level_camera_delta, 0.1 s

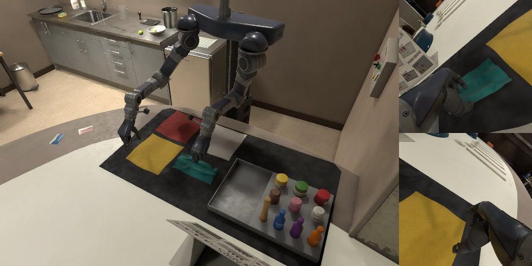R -391 912 941, 10 99 -7, -49 -1 -87, 58, tips 15 -3 125, 15 97 126, 7 43 74, -10 40 66, -22 39 60. L -42 941 853, 2 100 4, 51 -4 86, 19, tips 15 -23 124, 15 -71 125, 6 -44 74, -10 -40 66, -22 -39 60. Base. Camera 989, -3 67 74, 100 4 0

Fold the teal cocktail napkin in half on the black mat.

R500500500t500500500i500500500m500500500r500500500l500500500 L501500500500500500501t500500500i500500500m500500500r500500500l500500500 B500500500
